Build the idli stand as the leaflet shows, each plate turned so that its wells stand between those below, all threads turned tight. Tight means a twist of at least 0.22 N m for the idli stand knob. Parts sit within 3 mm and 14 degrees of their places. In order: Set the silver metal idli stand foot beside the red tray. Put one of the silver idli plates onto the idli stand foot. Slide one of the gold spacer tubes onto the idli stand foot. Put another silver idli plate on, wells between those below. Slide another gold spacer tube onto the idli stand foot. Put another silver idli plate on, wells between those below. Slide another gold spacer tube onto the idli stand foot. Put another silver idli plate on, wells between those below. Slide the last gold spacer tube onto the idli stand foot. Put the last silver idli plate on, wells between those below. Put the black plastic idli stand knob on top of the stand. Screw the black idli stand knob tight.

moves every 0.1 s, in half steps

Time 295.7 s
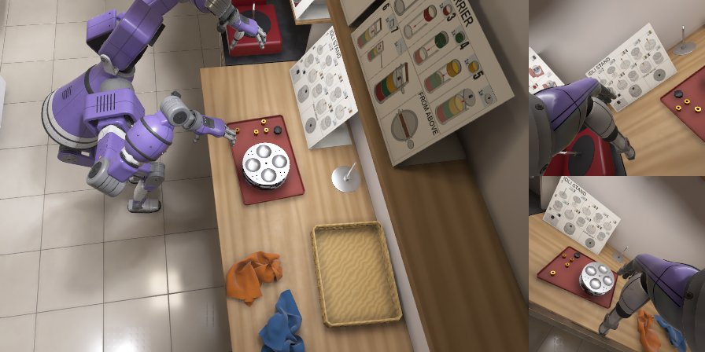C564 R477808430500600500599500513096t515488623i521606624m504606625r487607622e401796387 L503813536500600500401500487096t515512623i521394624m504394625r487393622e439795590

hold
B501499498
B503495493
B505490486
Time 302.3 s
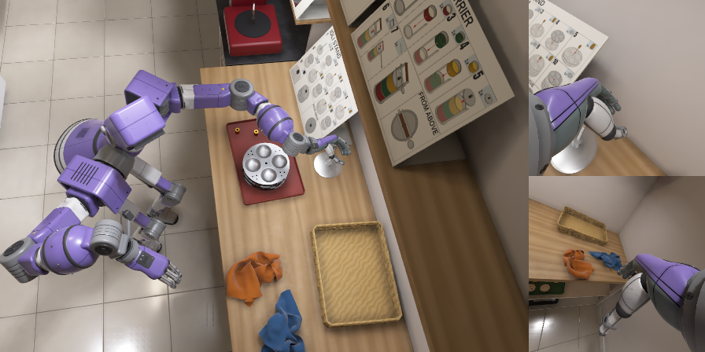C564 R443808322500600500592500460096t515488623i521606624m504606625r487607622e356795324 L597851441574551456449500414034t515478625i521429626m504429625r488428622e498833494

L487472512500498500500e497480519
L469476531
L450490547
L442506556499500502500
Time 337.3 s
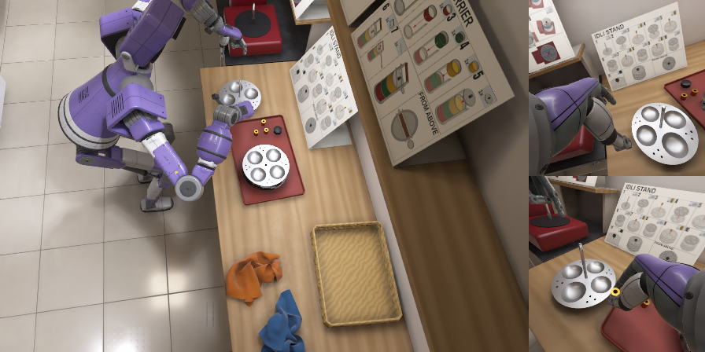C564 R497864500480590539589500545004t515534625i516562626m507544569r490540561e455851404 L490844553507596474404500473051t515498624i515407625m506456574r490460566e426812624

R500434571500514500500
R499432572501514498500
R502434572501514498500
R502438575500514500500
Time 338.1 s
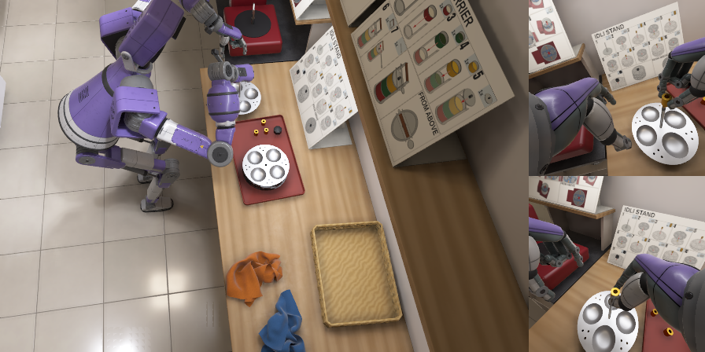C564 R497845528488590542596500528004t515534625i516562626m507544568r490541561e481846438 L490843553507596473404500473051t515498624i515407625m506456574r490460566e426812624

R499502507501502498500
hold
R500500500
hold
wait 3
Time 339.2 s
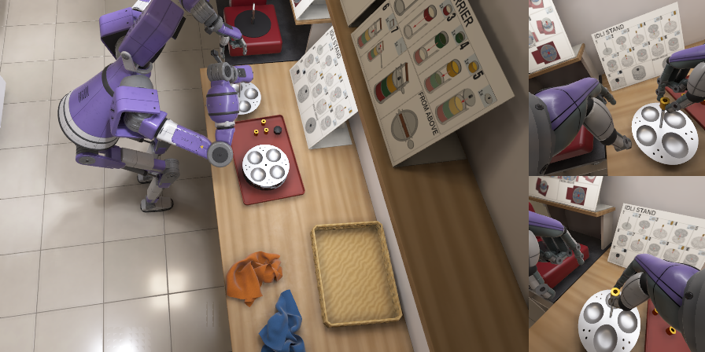C564 R497848528488590542596501527004t515534625i516562626m507544568r490541561e481847438 L490844553507596473404500473051t515498624i515407625m506456574r490460566e425812624

R501506498
R500502500
hold
hold
Rt501505499
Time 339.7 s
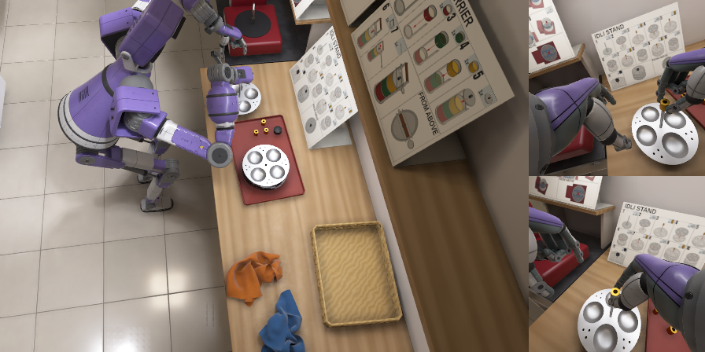C564 R497849528488590542596500527004t515534625i516562626m507544568r490541561e480848438 L490844553507596473404500473051t515498624i515407625m506456574r490460566e425812624

hold
hold
R500520500
R500542500
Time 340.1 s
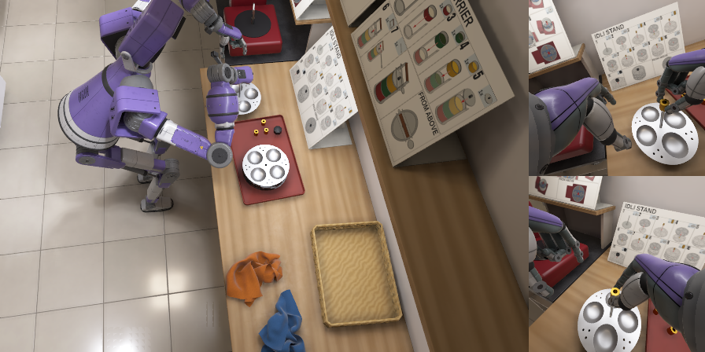C564 R497850528488590542596500527004t516534625i516562626m507544568r490541561e480849437 L490844553507596473404500473051t515498624i515407625m506456574r490460566e425812624

R500560500
R500566500
R501570498
R498572499
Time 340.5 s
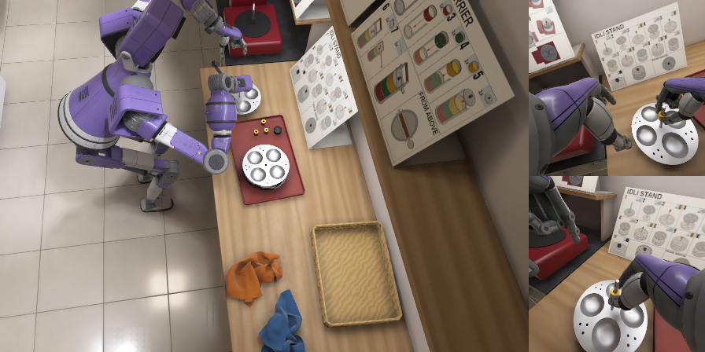C564 R497864528488590542596501527004t516534625i516562626m507544568r490541561e475857434 L490844553507596473404500473051t515498624i515407625m506456574r490460566e425812624

R498564499
R500552500
R500536500
R500520500t500503499i500496499
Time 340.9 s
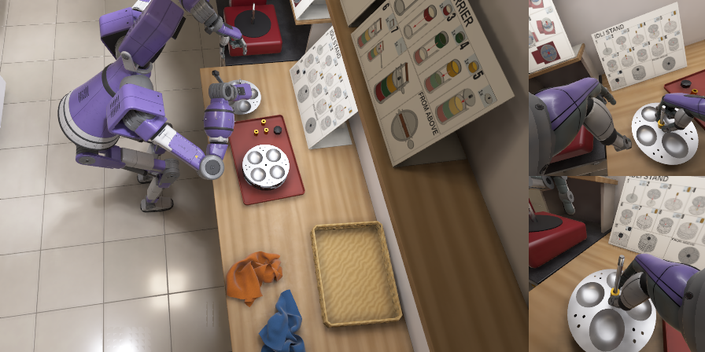C564 R497876528488590542596500527004t516534625i516562626m507544568r490541561e471863431 L490844553507596473404500473051t515498624i515407625m506456574r490460566e425812624

R500510500t500501500i500499500
R501506498t500499500i500501500
Rt500499500i500501500
R500500500t500498500i500502500
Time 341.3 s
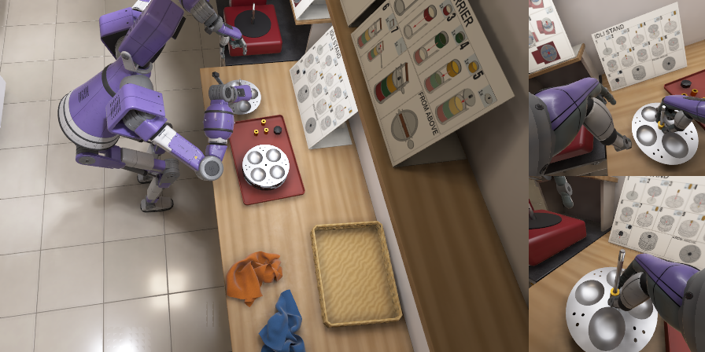C564 R497877528488590542596500527006t516532625i516563626m507544568r490541561e470864431 L490844553507596473404500473051t515498624i515407625m506456574r490460566e425812624

Rt500498500i500503500
Rt500493500i500506500m500500501r500500501
Ri500504500m500500502r500499503
Rr500499504
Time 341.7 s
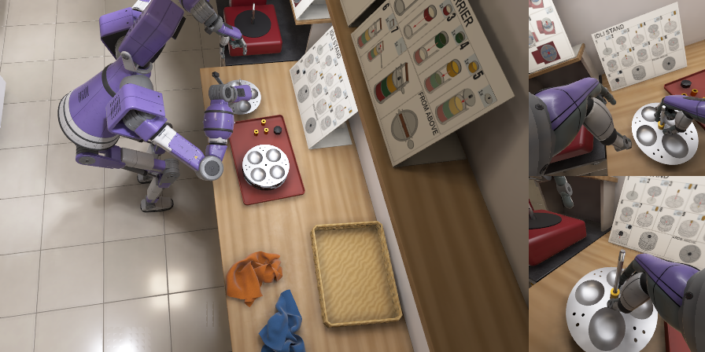C564 R497877528488590542596500527014t516527625i516568626m507544569r490541562e470864431 L490844553507596473404500473051t515498624i515407625m506456574r490460566e425812624

Rt499499499i499499499m500500502r500499504
Rm500500502
R501498498t499499500i499501500
R506486484t500493500i500507500m499500502e501484483
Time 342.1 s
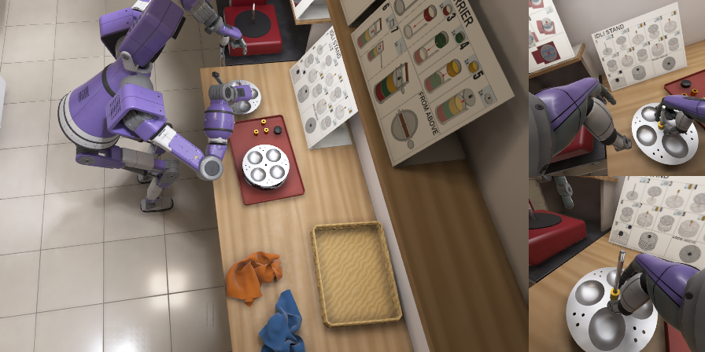C564 R497877528488590542596500527015t515526624i515568625m507544572r490540566e470863431 L490844553507596473404500473051t515498624i515407625m506456574r490460566e425812624

R510472467t500488500i500512500m499500502 L501500498
R513464448t500484500i500516500 L503502490
R518462432t500482500i500517500m500500501 L509506477
R524474416497502500500t500486500i500513500 L520514449500504500500
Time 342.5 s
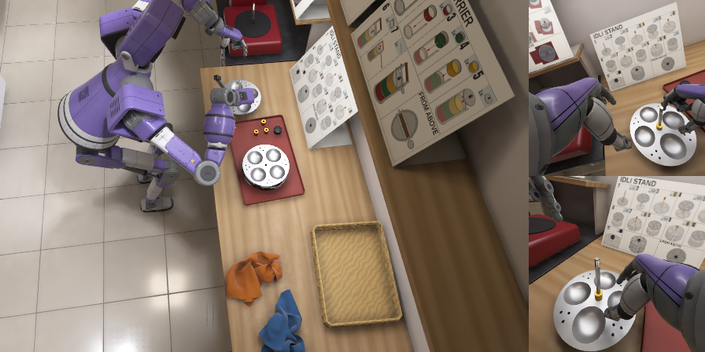C564 R500870517488590542596500527040t515509625i515585626m506544574r490540566e468857421 L491844551507596473404500473051t515498624i515407625m506456574r490460566e428812623

R527488403496504499500 L529520422
R529496394494506498500 L535522409500504500500e579494438
R531496392494506498500e441450421 L535522409501506498500e571494434
R529496394494504500500 L534522411500506497500e567498431
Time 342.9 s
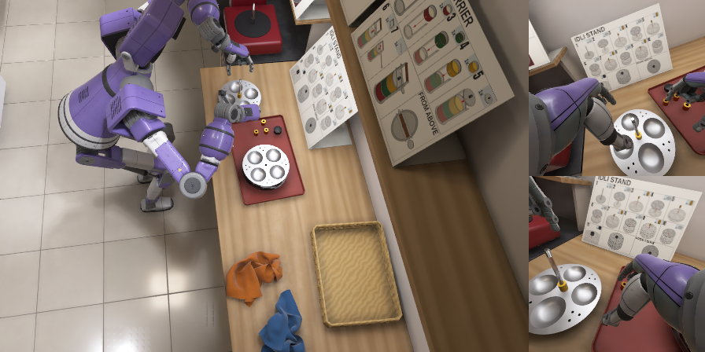C564 R506868494491592539597500523052t515501625i515592625m506544574r490540566e457848404 L498849533506596474403500477051t515498624i515407625m506456574r490460566e444811610

R528494395494504500500 L534522411498504499500e562506429
R528496395496506499500 L534522411500504500500e559506424
R529496394496506499500 L533522408500506500500e552506420
R529494394494504498500 L532522409498506499500e544506420
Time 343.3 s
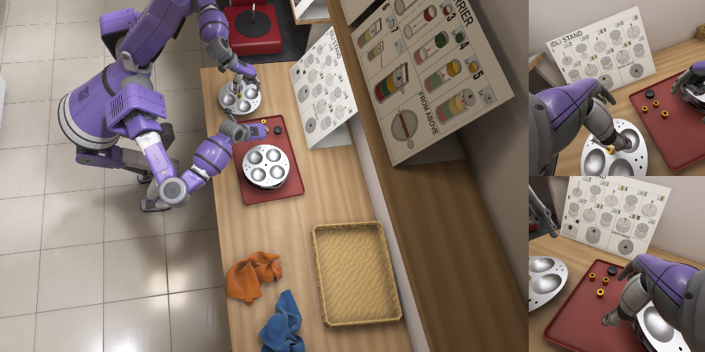C564 R513867471492593536598500520052t515501625i515592625m506544574r490540566e443836393 L505854513505596473402500481051t515498624i515407625m506456574r490460566e456812594

R530496397494504498500 L534524411498504499500
R528496395494506500500 L534522411498504499500
R529496394494506500500 L534522411498506499500
R529494394496506499500 L534522411500506497500e523512414
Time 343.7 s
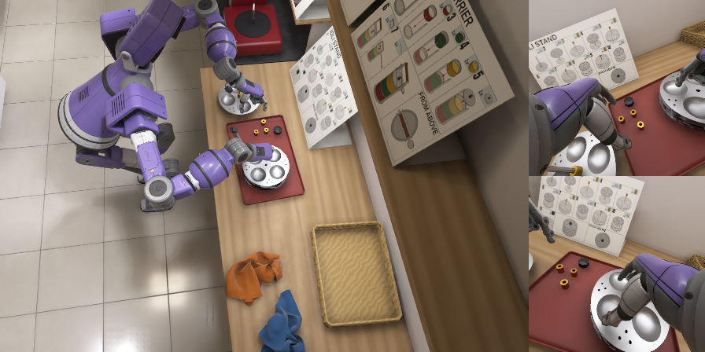C564 R519866448494595532599501516052t515501625i515592625m506544574r490540566e434826388 L512859493504596473401499484051t515498624i515407625m506456574r490460566e464815575

R529496394496506499500 L535522409500504497500e518512408
R528496398494504498500 L535522412498504499500e512516408
R529496401493504499500 L533522415500506500500e504516414
R522496419494504500500 L527516431e499512426
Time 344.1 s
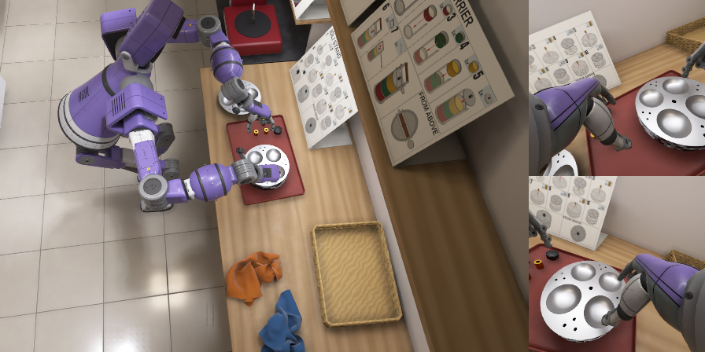C564 R525866425496596529599500513052t515501625i515592625m506544574r490540566e431823387 L520864473503596473401499488051t515498624i515407625m506456574r490460566e467818555

R515498445497504500500 L519512453498502499500e497508451
R508498472 L509506477e499508473
R504500493 Le501506493
hold
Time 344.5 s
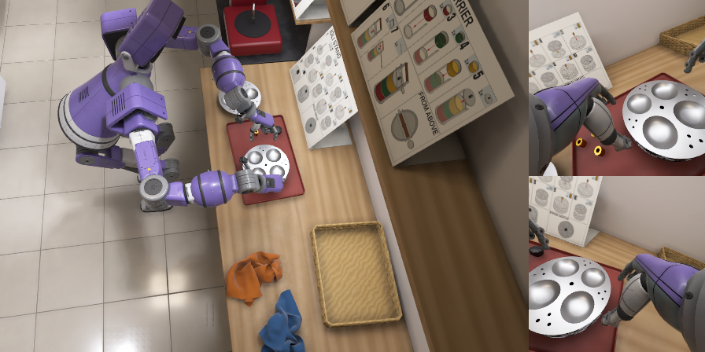C564 R528865417496596528599501511052t515501625i515592625m506544574r490540566e432823388 L522865467503596473401500489051t515498624i515407625m506456574r490460566e466820547

hold
hold
hold
hold
R499514502 L501514498
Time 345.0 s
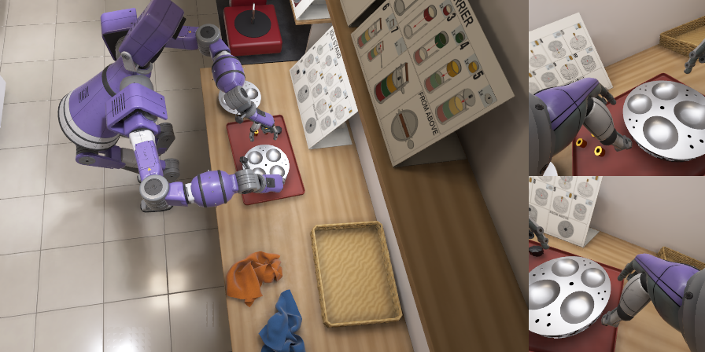C564 R528866417497596527599501511052t515501625i515592625m506544574r490540566e432824388 L522865467503596472401500489051t515498624i515407625m506456574r490460566e466820548

R499530504 L503530497
R500538506 L502538494
R500536506 L501536493
R498524509 L501524490
